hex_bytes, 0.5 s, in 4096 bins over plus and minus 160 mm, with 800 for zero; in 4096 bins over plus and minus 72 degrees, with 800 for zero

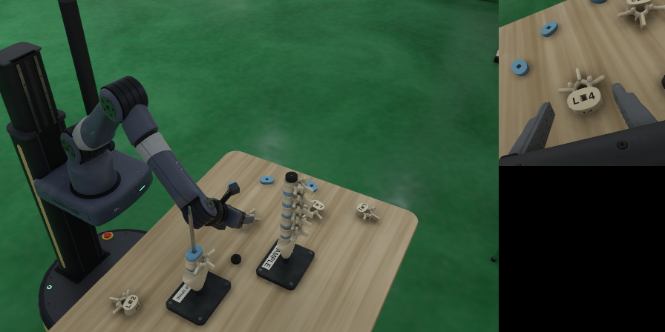R -35 1017 1024, 42 65 63, 83 0 -56, 73. Base. Camera 1089, 0 63 77, 100 0 0

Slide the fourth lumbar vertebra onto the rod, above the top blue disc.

7FD7FF84C81C7FD7EC558800800800
